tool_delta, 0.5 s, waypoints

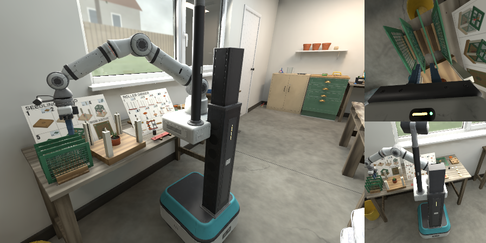R -501 305 694, 0 100 0, -51 0 86, 24. Base. Camera 1209, 0 35 94, 100 0 0

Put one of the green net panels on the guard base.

R550516518500500467500 B500500500
